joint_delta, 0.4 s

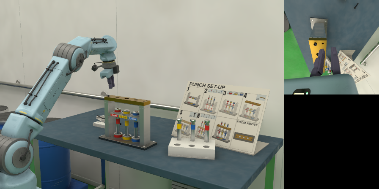R joints -3 39 18 53 -44 96 60, 690 115 263, 18 -1 -98, 93 33 16, 18. Torso joints 377. Base. Camera -463 -901 497, 80 58 -18, 59 -81 0

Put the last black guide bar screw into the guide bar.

R500537553455455425141500 B500500500
